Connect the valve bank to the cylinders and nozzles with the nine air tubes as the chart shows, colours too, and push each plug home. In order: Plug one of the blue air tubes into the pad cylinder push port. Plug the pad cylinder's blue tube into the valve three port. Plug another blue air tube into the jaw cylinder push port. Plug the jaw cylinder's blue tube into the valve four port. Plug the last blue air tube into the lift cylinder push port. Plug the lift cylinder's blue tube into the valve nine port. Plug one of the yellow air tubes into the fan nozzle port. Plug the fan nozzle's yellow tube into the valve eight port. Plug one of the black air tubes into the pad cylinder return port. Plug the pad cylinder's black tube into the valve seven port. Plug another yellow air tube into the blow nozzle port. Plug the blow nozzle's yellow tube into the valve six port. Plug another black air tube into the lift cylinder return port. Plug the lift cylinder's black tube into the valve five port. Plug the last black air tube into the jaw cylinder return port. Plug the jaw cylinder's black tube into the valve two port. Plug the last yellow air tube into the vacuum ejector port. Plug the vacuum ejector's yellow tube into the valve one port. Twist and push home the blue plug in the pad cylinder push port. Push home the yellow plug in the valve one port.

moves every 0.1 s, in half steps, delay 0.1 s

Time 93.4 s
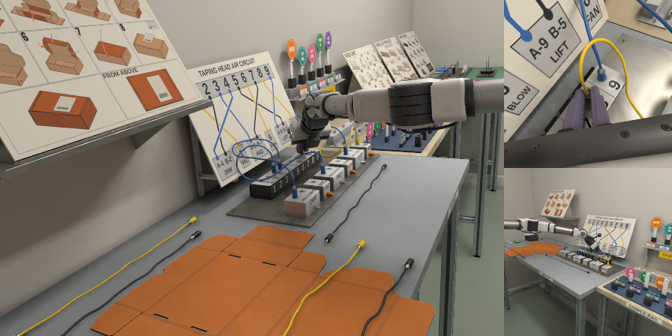C517 R529598597482570569597500524010e571543472

hold
R499498498500500500500
hold
hold
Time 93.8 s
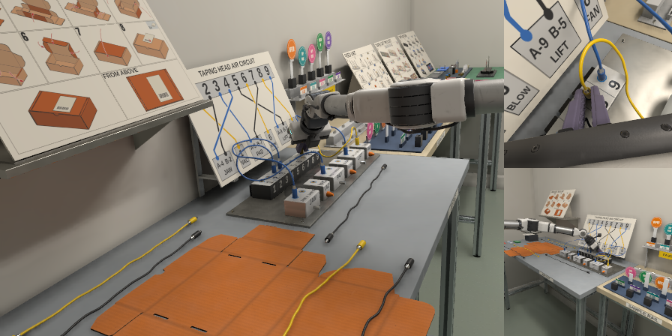C517 R528598597483570569597500524021e571543472

hold
R501496497
R503486489
R506468475497500499500
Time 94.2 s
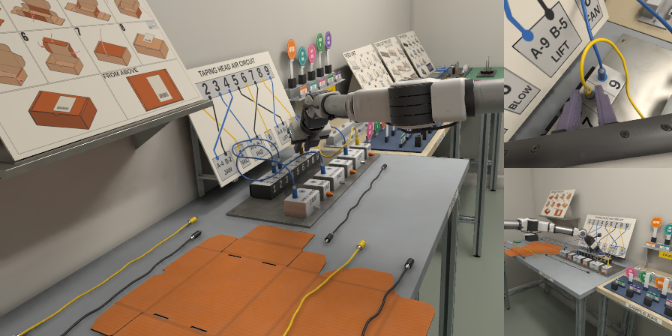C517 R529597596483570569597500524021e570542470

R512448461
R515424447495500499500
R517406434490502499500
R519396429489502497500
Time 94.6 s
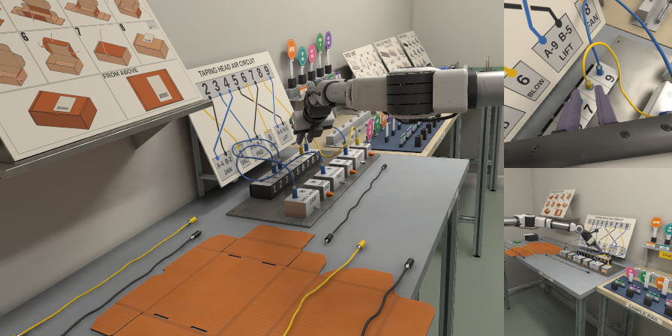C517 R531585587483572567597500525021e566531459

R519398426489502497500
R520414416491506496500
R521434405494510497500
R519460389496514498500e497474393
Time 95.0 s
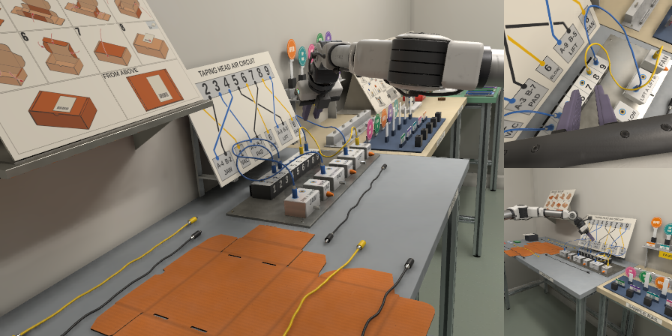C517 R534566571486576563597500522021e564519442

R519480378500520500500
R518494372501524502500
R517502367502524499500
R519510366502524499500
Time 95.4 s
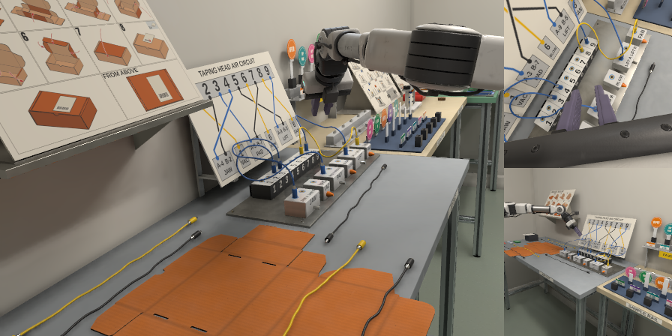C517 R538562546494577564600501509021e566520416

R519516366503524498500
R518524369504524500500
R518534369502524499500
R518538369502524499500
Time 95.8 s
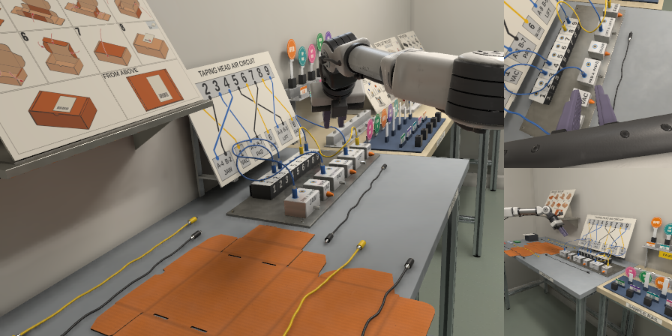C517 R542566518504575566600500493021e574531392

R517540367503526498500
R517542367503526498500
R520542368502524499500
R520540368502524499500
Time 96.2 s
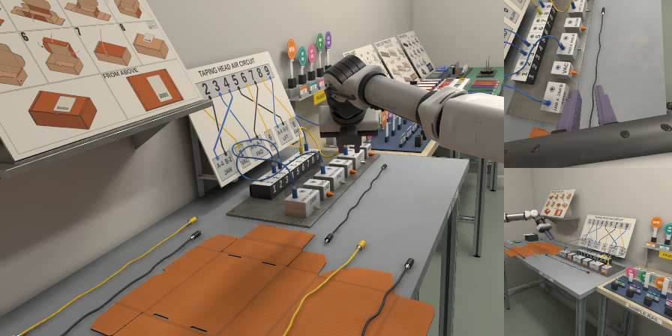C517 R546574491516574566597500476021e587543374

R518540369503526498500
R518542369503526498500
R518544369502524499500
R516544373502522499500
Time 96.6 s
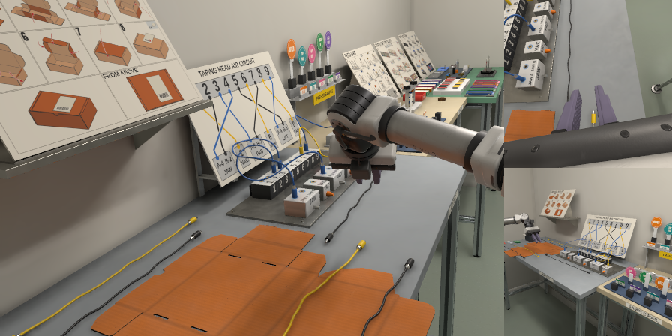C517 R550582464528572564592500460021e601552363

R516546382502520499500
R515548399502514499500
R513550419502508499500e538516482
R508542442499504498500
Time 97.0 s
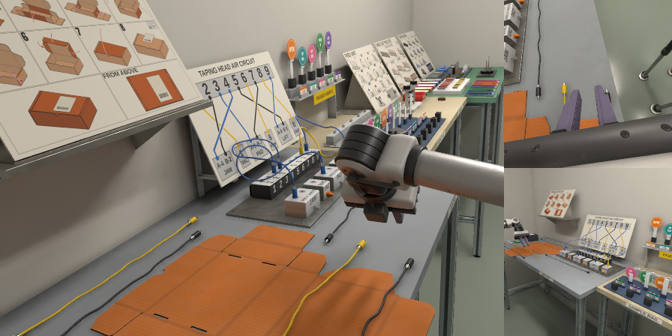C517 R553591441535571561587500450021e611556358

R506530462
R502518480
hold
hold
